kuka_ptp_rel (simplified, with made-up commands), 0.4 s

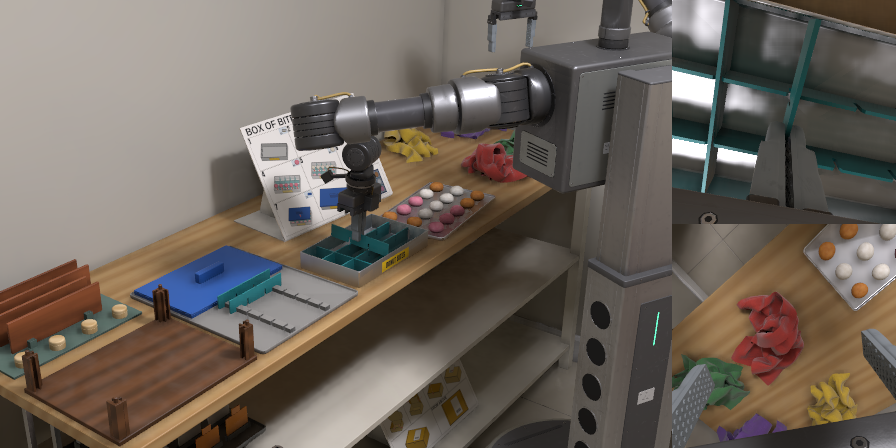R joints 134 6 -125 76 -74 49 154, 569 -129 411, 0 0 -100, 0 100 0, 110. L joints 76 74 -94 127 -77 -17 -13, 349 443 67, 4 2 -100, 44 -90 0, 2. Torso joints 757. Camera -1438 1388 991, 82 -41 -41, -45 -89 -1

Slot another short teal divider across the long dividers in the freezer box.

R: PTP_REL {A1 0.01, A2 0.03, A3 0.02, A4 0.05, A5 0.00, A6 -0.02, A7 0.02}
L: PTP_REL {A1 -0.83, A2 -0.97, A3 -0.20, A4 -3.30, A5 0.61, A6 2.20, A7 -2.30}
L: GRIP(0.0)
